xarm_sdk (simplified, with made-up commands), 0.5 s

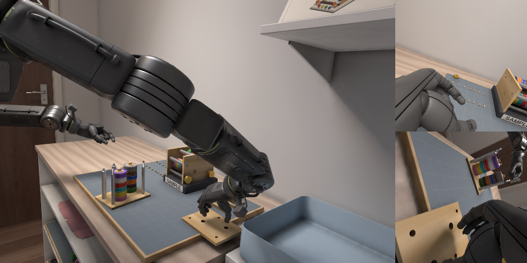R 496 -351 53, 36 18 -91, -35 93 4, 48, tips 13 9 105, 17 70 105, 3 70 105, -10 68 102, -23 68 92. L 426 138 159, 36 -78 -52, -90 -43 1, 15, tips 13 -20 104, 13 -59 105, 6 -37 62, -8 -33 55, -18 -33 49. Base. Camera 19 -768 401, 67 71 -20, 73 -68 6
right.set_servo_cartesian([496.1, -351.2, 53.2, 177.2, 23.9, -160.5])
right.set_gripper_position(507)
right.move_thumb(12.7, 9.3, 104.7)
right.move_index(17.3, 70.1, 105.3)
right.move_middle(3.4, 69.9, 105.0)
right.move_ring(-10.4, 67.9, 101.9)
right.move_little(-23.2, 68.4, 92.1)
left.set_servo_cartesian([425.8, 138.1, 159.1, 178.8, -59.0, -63.5])
left.set_gripper_position(158)
left.move_thumb(12.6, -20.5, 104.2)
left.move_index(12.9, -59.1, 105.1)
left.move_middle(5.6, -36.9, 62.1)
left.move_ring(-8.0, -33.4, 55.3)
left.move_little(-18.2, -32.6, 49.5)
base.move(0.0, 0.0, 0.0)

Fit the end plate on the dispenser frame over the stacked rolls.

right.set_servo_cartesian([493.8, -349.6, 59.5, 176.9, 22.8, -161.1])
right.set_gripper_position(550)
right.move_thumb(12.6, 7.2, 104.7)
right.move_index(17.3, 72.0, 105.3)
right.move_middle(3.4, 72.2, 105.0)
right.move_ring(-10.4, 72.4, 101.9)
right.move_little(-23.1, 73.7, 92.0)
left.set_servo_cartesian([425.8, 138.2, 159.0, 178.9, -59.0, -63.6])
left.set_gripper_position(162)
left.move_thumb(12.5, -20.5, 104.2)
left.move_index(12.4, -59.2, 105.6)
left.move_middle(5.5, -37.0, 61.8)
left.move_ring(-8.1, -33.6, 54.8)
left.move_little(-18.0, -32.6, 49.1)
